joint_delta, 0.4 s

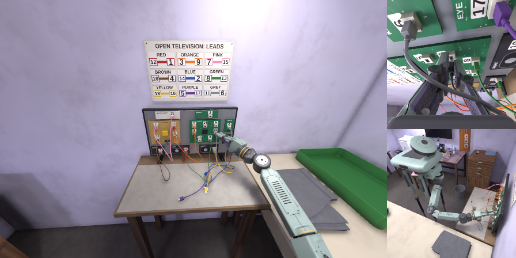R joints 81 66 -74 94 138 -30 34, 865 -187 195, 83 55 9, -2 20 -98, 8. Torso joints 601. Base. Head -3 27. Camera 247 -5 560, 89 -5 -45, -5 -100 0

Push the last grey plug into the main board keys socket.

R487493511485502495492492 B500500500
